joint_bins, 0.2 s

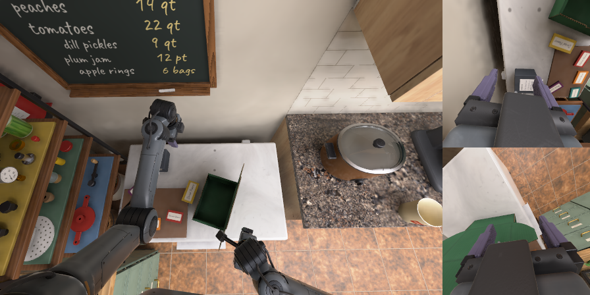R joints -5 34 -75 129 35 -96 144, 139 -79 1094, 0 1 -100, -98 19 0, 94. L joints 18 -1 2 81 -10 -100 -86, 537 243 1108, 0 0 -100, -100 7 0, 78. Torso joints 757. Base. Camera 216 7 1864, 36 4 -93, 12 -99 0

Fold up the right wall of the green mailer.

121 123 125 132 130 136 128 255 128 128 128 128 128 128 128 212 128 128 128 128
